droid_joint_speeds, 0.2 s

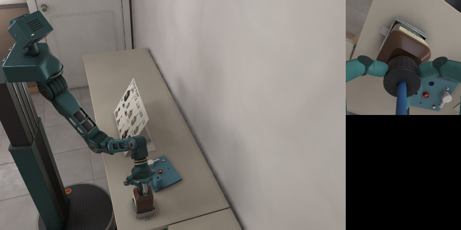R joints 36 37 88 -26 -93 -146, 470 -346 176, 0 0 -100, -18 98 0, 43, tips 0 -31 137, 25 15 136, -25 14 136. Torso joints 704. Base. Camera 463 -1207 1377, 12 75 -66, 99 -13 3

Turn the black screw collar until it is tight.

[-0.15, 0.38, -0.77, -0.93, -0.75, 1.81, 0.81, 0.000, 0.000, 0.000, 0.000, 0.000, 0.000, 0.000, 0.000, 0.000, 0.000, 0.000, 0.000, 0.00]
